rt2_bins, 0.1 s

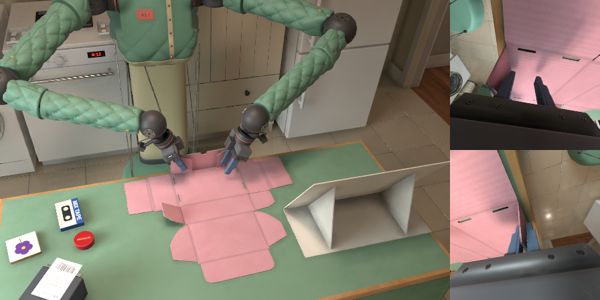R 723 21 38, 0 42 -91, -100 0 0, 9. L 751 167 38, 1 -42 -91, 100 2 0, 40. Base. Camera 1851 -88 1092, -74 17 -66, 20 98 3

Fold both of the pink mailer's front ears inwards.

0 128 128 128 128 128 128 255 129 130 128 128 128 128 161 128 128 128
